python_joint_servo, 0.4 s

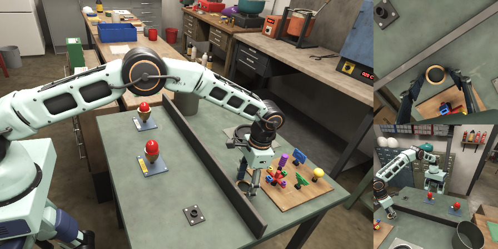R joints -2 64 -11 53 10 64 1, 694 -32 26, -1 0 -100, 14 99 -1, 78. Torso joints 408. Base. Camera 316 -476 635, 26 77 -58, 96 -27 8
arm.servo_j([-0.035, 1.118, -0.187, 0.922, 0.182, 1.121, 0.009])
arm.gripper.move(0.078)
torso.move(0.408)
base.move(0.000, 0.000, 0.000)

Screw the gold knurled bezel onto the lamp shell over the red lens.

arm.servo_j([-0.036, 1.121, -0.186, 0.930, 0.182, 1.107, 0.009])
